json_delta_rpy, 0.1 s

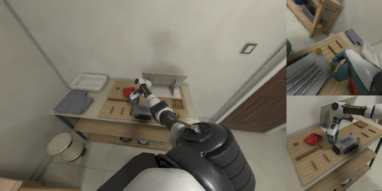R 544 -350 79, 0 0 -100, 47 88 0, 21, tips 15 29 124, 24 64 125, 6 66 125, -10 40 66, -21 39 60. Base. Head -39 45. Camera 56 -56 760, 54 -44 -71, -63 -78 0

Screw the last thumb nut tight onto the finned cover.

{"arm": {"position": {"x": 0.2, "y": 0.4, "z": 0.2}, "rotation": {"roll": 0.0, "pitch": 0.0, "yaw": -1.5}, "grip": 0.22, "index": {"index_x": 0.1, "index_y": 1.2, "index_z": 0.1}, "middle": {"middle_x": 0.0, "middle_y": -1.5, "middle_z": 0.5}}}
